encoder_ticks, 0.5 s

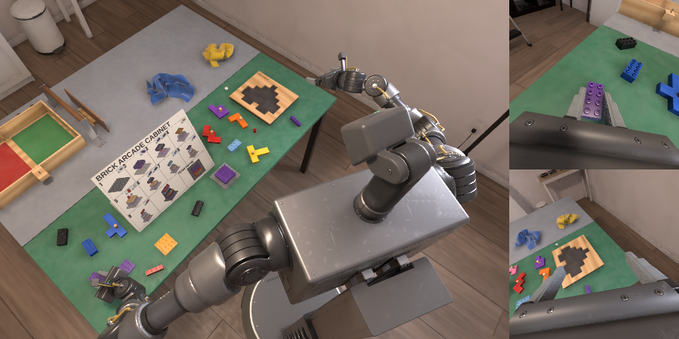R joints 42 36 -34 84 -34 -41 -115, 743 -320 284, 81 12 -57, 14 -99 0, 110. L joints -17 59 -40 72 31 -31 -86, 315 730 24, 55 62 -56, 74 -67 0, 30. Torso joints 866. Base. Camera -110 324 1297, 45 -20 -87, -35 -94 3
2523,2456,1664,3002,1662,1586,741,110,1853,2716,1594,2867,2406,1691,1070,30,866,0,0,2048

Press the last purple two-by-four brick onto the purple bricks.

2523,2455,1664,3001,1662,1586,741,110,1823,2767,1593,2996,2438,1626,1031,0,866,0,0,2048
